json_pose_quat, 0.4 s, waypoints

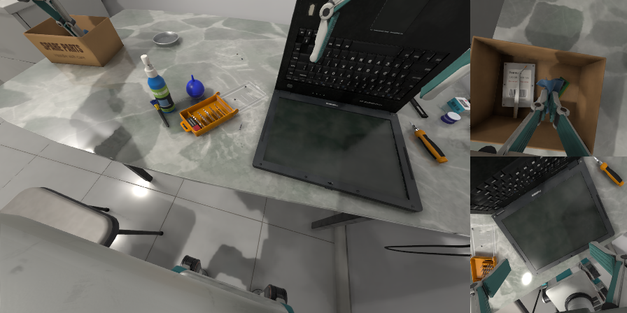R 600 -110 174, 0 0 -100, -34 -94 0, 144. L 786 695 61, 25 3 -97, 9 -100 0, 5. Camera 328 18 319, 48 14 -87, 27 -96 0
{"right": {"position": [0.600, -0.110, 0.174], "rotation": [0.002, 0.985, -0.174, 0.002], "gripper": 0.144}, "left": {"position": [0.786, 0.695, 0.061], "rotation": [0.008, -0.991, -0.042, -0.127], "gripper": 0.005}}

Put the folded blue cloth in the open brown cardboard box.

{"left": {"position": [0.786, 0.694, 0.029], "rotation": [0.003, -0.991, -0.042, -0.128], "gripper": 0.020}}
